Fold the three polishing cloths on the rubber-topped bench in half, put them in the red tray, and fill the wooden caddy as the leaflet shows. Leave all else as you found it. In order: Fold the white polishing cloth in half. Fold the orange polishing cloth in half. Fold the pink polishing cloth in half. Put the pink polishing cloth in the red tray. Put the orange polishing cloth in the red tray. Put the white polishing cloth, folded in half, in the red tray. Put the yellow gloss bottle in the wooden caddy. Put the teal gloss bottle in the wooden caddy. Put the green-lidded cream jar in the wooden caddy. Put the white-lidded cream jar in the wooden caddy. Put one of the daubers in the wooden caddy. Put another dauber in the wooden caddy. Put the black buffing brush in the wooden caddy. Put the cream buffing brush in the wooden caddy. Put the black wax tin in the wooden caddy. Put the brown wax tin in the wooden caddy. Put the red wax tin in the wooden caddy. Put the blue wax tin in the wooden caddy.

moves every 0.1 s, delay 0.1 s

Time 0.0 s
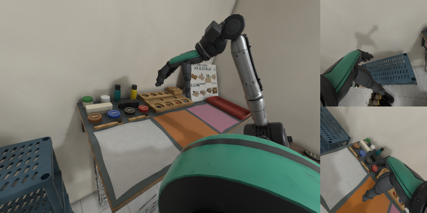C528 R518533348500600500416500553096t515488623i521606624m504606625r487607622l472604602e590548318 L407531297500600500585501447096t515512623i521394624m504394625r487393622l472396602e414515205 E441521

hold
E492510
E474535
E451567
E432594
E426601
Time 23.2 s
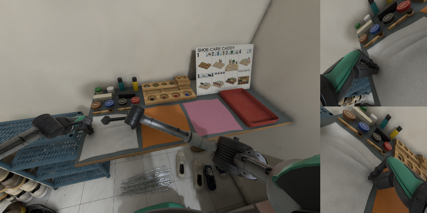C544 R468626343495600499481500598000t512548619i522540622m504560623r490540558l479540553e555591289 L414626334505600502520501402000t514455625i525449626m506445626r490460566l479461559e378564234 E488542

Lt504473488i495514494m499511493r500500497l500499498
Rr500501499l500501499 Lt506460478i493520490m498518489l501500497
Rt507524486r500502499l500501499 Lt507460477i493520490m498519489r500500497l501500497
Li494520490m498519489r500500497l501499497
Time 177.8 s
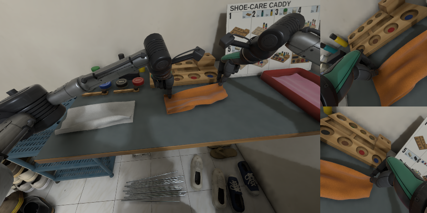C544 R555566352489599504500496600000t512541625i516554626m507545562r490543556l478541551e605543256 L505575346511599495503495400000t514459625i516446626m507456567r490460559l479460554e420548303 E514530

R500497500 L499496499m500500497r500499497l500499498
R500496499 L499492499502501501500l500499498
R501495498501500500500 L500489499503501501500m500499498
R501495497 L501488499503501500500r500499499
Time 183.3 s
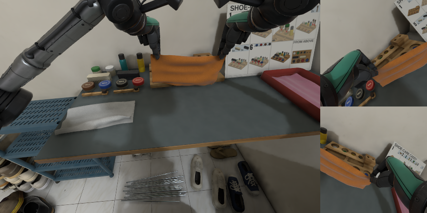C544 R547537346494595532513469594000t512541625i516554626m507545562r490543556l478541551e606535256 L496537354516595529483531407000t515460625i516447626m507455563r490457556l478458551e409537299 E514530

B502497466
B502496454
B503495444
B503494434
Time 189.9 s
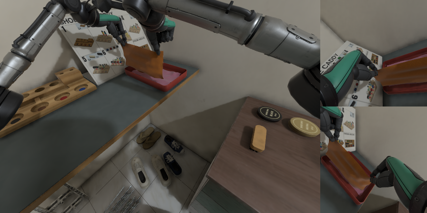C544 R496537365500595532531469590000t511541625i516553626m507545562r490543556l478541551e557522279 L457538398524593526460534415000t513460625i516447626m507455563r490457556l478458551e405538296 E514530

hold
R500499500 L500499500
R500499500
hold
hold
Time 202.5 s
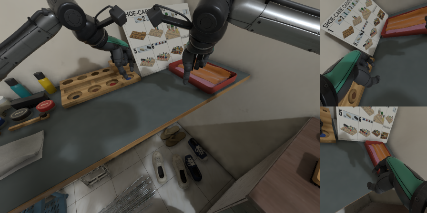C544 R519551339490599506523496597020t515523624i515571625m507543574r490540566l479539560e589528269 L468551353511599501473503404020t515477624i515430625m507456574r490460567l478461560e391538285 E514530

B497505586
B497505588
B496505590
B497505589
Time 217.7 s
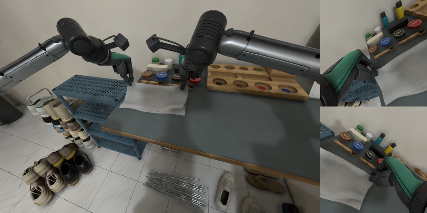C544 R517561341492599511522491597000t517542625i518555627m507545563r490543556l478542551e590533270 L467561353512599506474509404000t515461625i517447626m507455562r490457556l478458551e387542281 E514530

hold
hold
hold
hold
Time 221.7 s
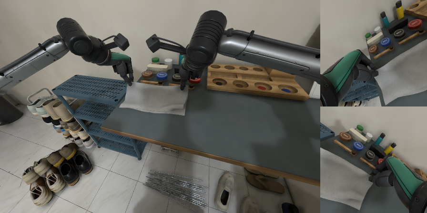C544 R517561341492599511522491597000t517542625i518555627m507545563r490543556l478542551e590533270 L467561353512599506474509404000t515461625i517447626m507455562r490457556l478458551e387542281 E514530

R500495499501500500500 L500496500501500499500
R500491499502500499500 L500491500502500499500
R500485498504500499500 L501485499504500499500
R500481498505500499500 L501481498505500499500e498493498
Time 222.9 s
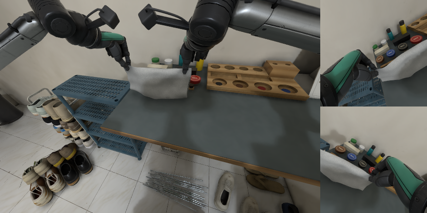C544 R518543340496596527523474594000t517542625i518555627m507545563r490543556l478542551e590526268 L468543353517596522474526407000t515461625i517447626m507455562r490457556l478458551e386538280 E514530

R503484500504500499500 L504484500504501499500
R503488500503500499500 L502487500503500499500
R502493500 L501493500
hold
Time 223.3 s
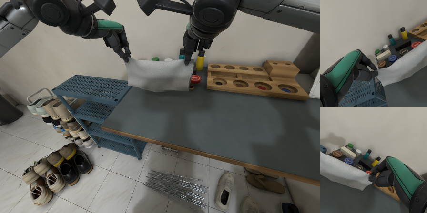C544 R520537340498595532523469592000t517542625i518555627m507545563r490543556l478542551e591523267 L470537353518595527474531409000t515461625i517447626m507455562r490457556l478458551e387537281 E514530

hold
hold
hold
hold
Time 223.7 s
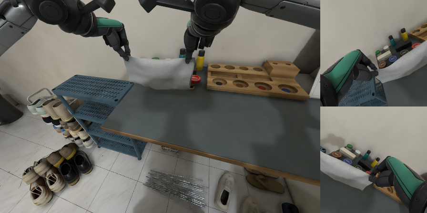C544 R520536340498595532523469592000t517542625i518555627m507545563r490543556l478542551e591523267 L470537353519595527474531409000t514461625i517447626m507455562r490457556l478458551e387537281 E514530

hold
hold
L500499500
hold
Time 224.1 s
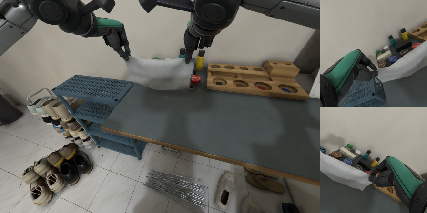C544 R520536340498595532523469592000t517542625i518555627m507545563r490543556l478542551e591523267 L470537353518595527474531408000t514461625i517447626m507455562r490457556l478458551e387537281 E514530

hold
hold
hold
hold
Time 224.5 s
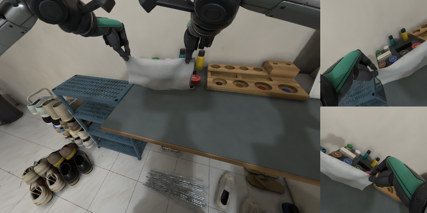C544 R520536340498595532523469592000t517542625i518555627m507545563r490543556l478542551e591523268 L470536353519595527474531408000t514461625i517447626m507455562r490457556l478458551e387537281 E514530

hold
hold
hold
hold
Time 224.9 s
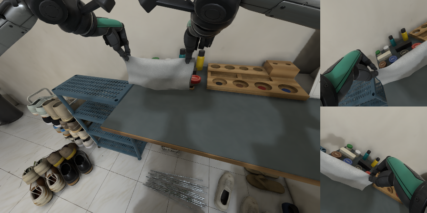C544 R520536340498595532523469592000t517542625i518555627m507545563r490543556l478542551e591523267 L470536353519595527474531408000t514461625i517447626m507455562r490457556l478458551e387537281 E514530

hold
hold
hold
hold
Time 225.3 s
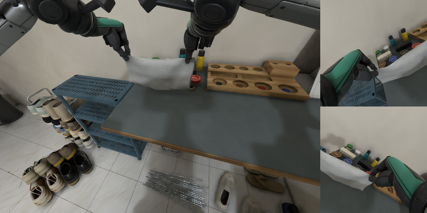C544 R520536340498595532523469592000t517542625i518555627m507545563r490543556l478542551e591523267 L470536353519595527474531408000t514461625i517447626m507455562r490457556l478458551e387537281 E514530

hold
hold
hold
hold
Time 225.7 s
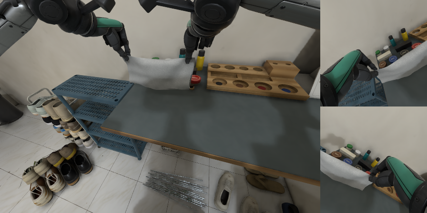C544 R520536340498595532523469592000t517542625i518555627m507545563r490543556l478542551e591523267 L470536353518595527474531408000t514461625i517447626m507455562r490457556l478458551e387537281 E514530

hold
hold
hold
hold
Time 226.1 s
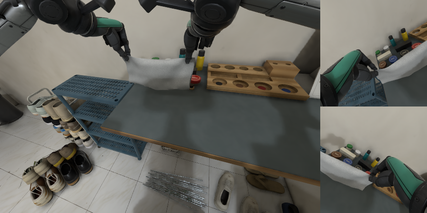C544 R520536340498595532523469592000t517542625i518555627m507545563r490543556l478542551e591523267 L470536353519595527474531408000t514461625i517447626m507455562r490457556l478458551e387537281 E514530

hold
hold
hold
hold
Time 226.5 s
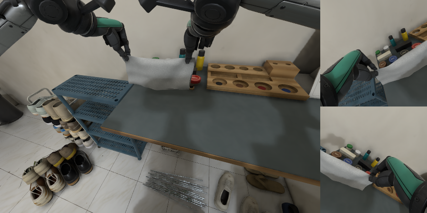C544 R520536340498595532523469592000t517542625i518555627m507545563r490543556l478542551e591523267 L470536353519595527474531408000t514461625i517447626m507455562r490457556l478458551e387537281 E514530

hold
hold
hold
hold
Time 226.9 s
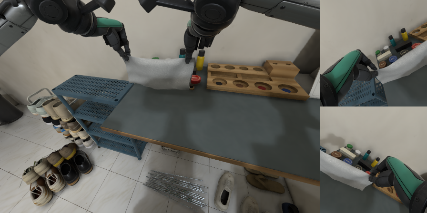C544 R520536340498595532523469592000t517542625i518555627m507545563r490543556l478542551e591523267 L470536353518595527474531408000t514461625i517447626m507455562r490457556l478458551e387537281 E514530

hold
hold
hold
hold
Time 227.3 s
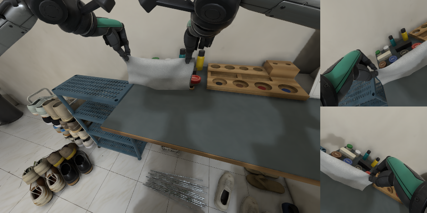C544 R520536340498595532523469592000t517542625i518555627m507545563r490543556l478542551e591523267 L470536353519595527474531408000t514461625i517447626m507455562r490457556l478458551e387537281 E514530

hold
hold
hold
hold
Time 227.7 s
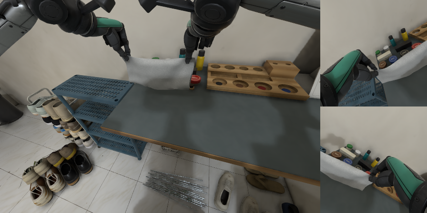C544 R520536340498595532523469592000t517542625i518555627m507545563r490543556l478542551e591523267 L470536353518595527474531408000t514461625i517447626m507455562r490457556l478458551e387537281 E514530

hold
hold
hold
hold
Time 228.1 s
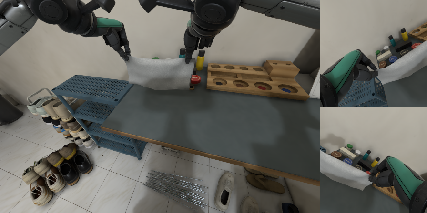C544 R520536340498595532523469592000t517542625i518555627m507545563r490543556l478542551e591523267 L470536353519595527474531408000t514461625i517447626m507455562r490457556l478458551e387537281 E514530

hold
hold
hold
hold
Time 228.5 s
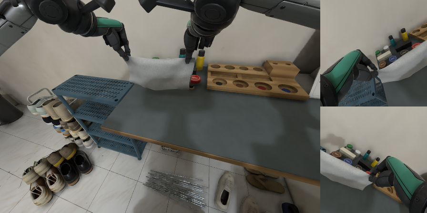C544 R520536340498595532523469592000t517542625i518555627m507545563r490543556l478542551e591523267 L470536353519595527474531408000t514461625i517447626m507455562r490457556l478458551e387537281 E514530

B500500499
B500500493
B501499483
B501498473
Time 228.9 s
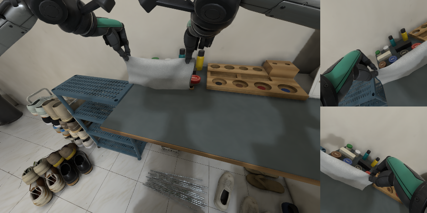C544 R520536340498595532523469592000t517542625i518555627m507545563r490543556l478542551e592523267 L470536353519595527474531408000t514461625i517447626m507455562r490457556l478458551e388537282 E514530

R501500500 B501498465
B501498456
B502497448
B503496440
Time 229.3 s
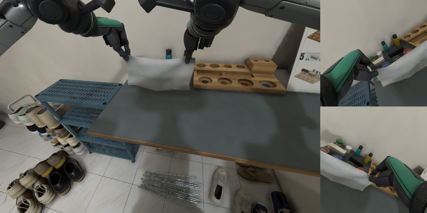C544 R520536340498595532523469592000t517542625i518555627m507545563r490543556l478542551e592523266 L470536353519595527474531408000t514461625i517447626m507455562r490457556l478458551e389537283 E514530

B503496434
B503496427
B502495422
B503495417
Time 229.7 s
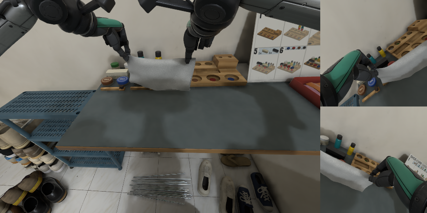C544 R520537340498595532523469592000t517542625i518555627m507545563r490543556l478542551e593523265 L470537353519595526474531408000t514461625i517447626m507455562r490457556l478458551e390537284 E514530

B503495415
B503495412
B503494411
B503495410
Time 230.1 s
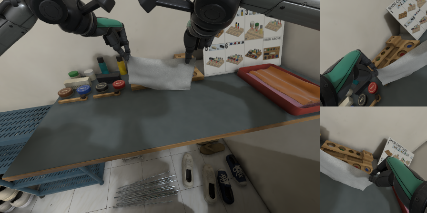C544 R520537340498595532523469592000t517542625i518555627m507545563r490543556l478542551e593523264 L470537353519595526474531408000t515461625i517447626m507455562r490457556l478458551e390537284 E514530

B503495411
B503495412
B503495415
B503495419
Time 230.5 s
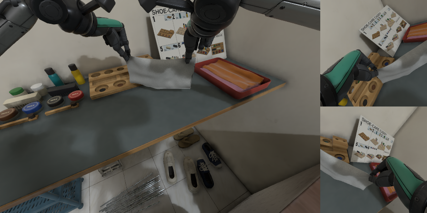C544 R520536340498595532523469592000t517542625i518555627m507545563r490543556l478542551e591523268 L470536353518595527474531408000t515461625i517447626m507455562r490457556l478458551e387537281 E514530

B503495424
B503496429
B502496435
B502497443
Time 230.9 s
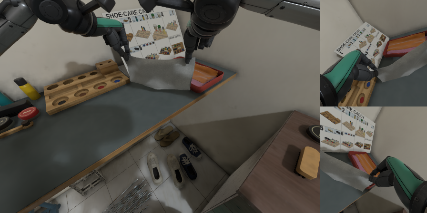C544 R519537340497595532523469592000t517542625i518555627m507545563r490543556l478542551e591523267 L470536353518595526474531408000t514461625i517447626m507455562r490457556l478458551e387537281 E514530

B502497451
B501498459
B501498468
B501499477
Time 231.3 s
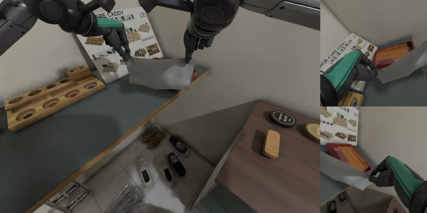C544 R519537340497595532523469592000t517542625i518555627m507545563r490543556l478542551e591523266 L470536353518595527474531408000t514461625i517447626m507455562r490457556l478458551e388537282 E514530

B501499486
L499500500
hold
hold
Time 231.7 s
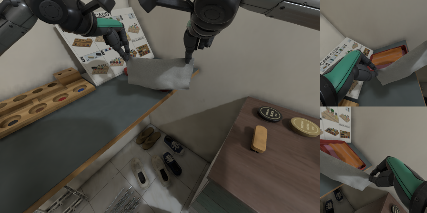C544 R520537340497595532523469592000t517542625i518555627m507545563r490543556l478542551e591523267 L470536353518595527474531408000t514461625i517447626m507455562r490457556l478458551e387537281 E514530

hold
hold
hold
hold
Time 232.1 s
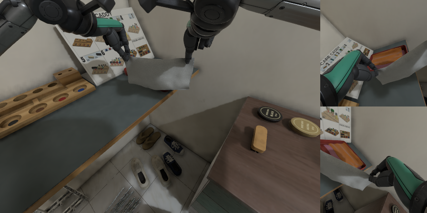C544 R520536340498595532523469592000t517542625i518555627m507545563r490543556l478542551e591523268 L470536353518595527474531408000t514461625i517447626m507455562r490457556l478458551e387537281 E514530

hold
hold
hold
hold
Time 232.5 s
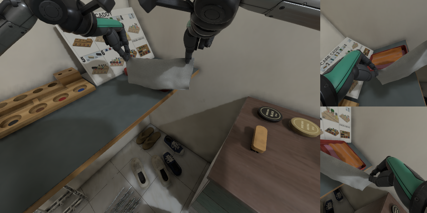C544 R520536340498595532523469592000t517542625i518555627m507545563r490543556l478542551e591523268 L470536353518595527474531408000t514461625i517447626m507455562r490457556l478458551e387537281 E514530

hold
hold
hold
hold
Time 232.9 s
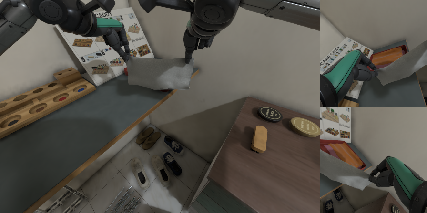C544 R520536340498595532523469592000t517542625i518555627m507545563r490543556l478542551e591523268 L470536353519595527474531408000t514461625i517447626m507455562r490457556l478458551e387537281 E514530

hold
hold
hold
hold
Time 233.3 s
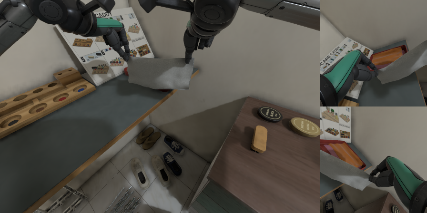C544 R520536340498595532523469592000t517542625i518555627m507545563r490543556l478542551e591523268 L470536353518595527474531408000t514461625i517447626m507455562r490457556l478458551e387537281 E514530

hold
hold
hold
hold
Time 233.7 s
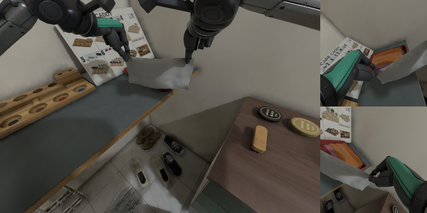C544 R520536340498595532523469592000t517542625i518555627m507545563r490543556l478542551e591523268 L470536353518595527474531408000t514461625i517447626m507455562r490457556l478458551e387537281 E514530

hold
hold
hold
hold
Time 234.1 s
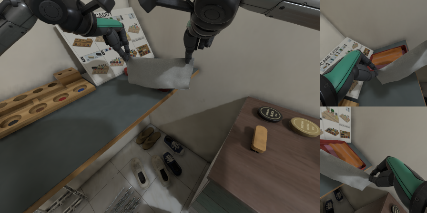C544 R520536340498595532523469592000t517542625i518555627m507545563r490543556l478542551e591523268 L470536353518595527474531408000t514461625i517447626m507455562r490457556l478458551e387537281 E514530

hold
hold
hold
hold
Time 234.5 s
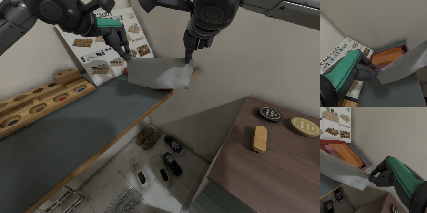C544 R520536340498595532523469592000t517542625i518555627m507545563r490543556l478542551e591523268 L470536353519595527474531408000t514461625i517447626m507455562r490457556l478458551e387537281 E514530

hold
hold
hold
hold
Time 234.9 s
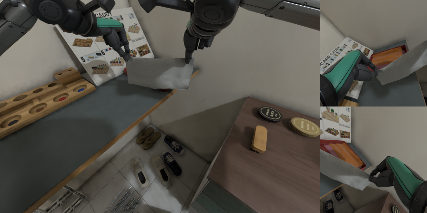C544 R520536340498595532523469592000t517542625i518555627m507545563r490543556l478542551e591523268 L470536353519595527474531408000t514461625i517447626m507455562r490457556l478458551e387537281 E514530

hold
hold
hold
hold
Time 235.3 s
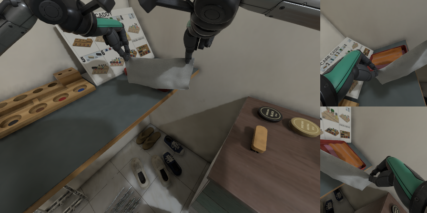C544 R520536340498595532523469592000t517542625i518555627m507545563r490543556l478542551e591523268 L470536353519595527474531408000t514461625i517447626m507455562r490457556l478458551e387537281 E514530

hold
hold
hold
hold
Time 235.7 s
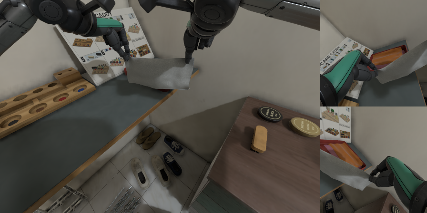C544 R520536340498595532523469592000t517542625i518555627m507545563r490543556l478542551e591523268 L470536353519595527474531408000t514461625i517447626m507455562r490457556l478458551e387537281 E514530

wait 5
R498500502 L498500504
R495500504 L497500509500501500500
R492500507500501500500 L495500515500502500500
R490500509 L493500518501502500500
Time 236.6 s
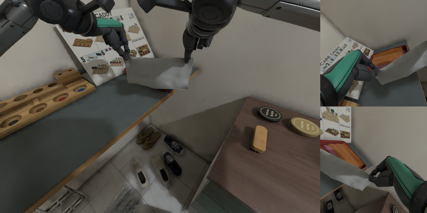C544 R518537341498595532523469592000t517542625i518555627m507545563r490543556l478542551e589523269 L469537355519595526473531409000t514461625i517447626m507455562r490457556l478458551e388538282 E514530

R489499510500502500500 L492500520501502500500
R489499510 L493499521501502499500
R489499510 L493499521501502499500
R489500511501501500500 L493499521501502500500
